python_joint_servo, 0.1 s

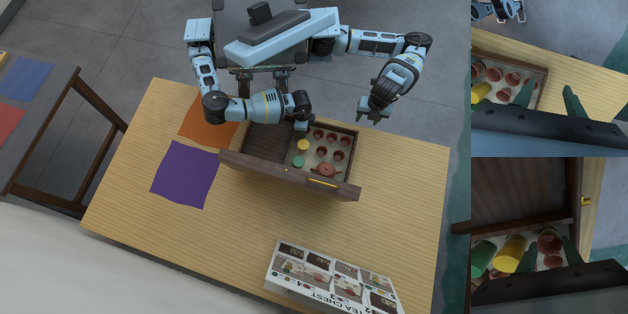R joints 133 -10 -96 92 94 -72 27, 381 179 57, 5 18 -98, -96 27 0, 47. L joints 120 82 -66 122 101 -107 27, 393 404 146, 1 0 -100, 26 97 0, 55. Torso joints 313. Base. Camera 941 21 1222, -35 -11 -93, -1 99 -11
right.servo_j([2.320, -0.177, -1.672, 1.601, 1.644, -1.265, 0.479])
right.gripper.move(0.047)
left.servo_j([2.092, 1.424, -1.148, 2.129, 1.757, -1.874, 0.469])
left.gripper.move(0.055)
torso.move(0.313)
base.move(0.000, 0.000, 0.000)

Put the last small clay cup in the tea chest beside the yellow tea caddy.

right.servo_j([2.313, -0.178, -1.679, 1.601, 1.637, -1.261, 0.481])
right.gripper.move(0.044)
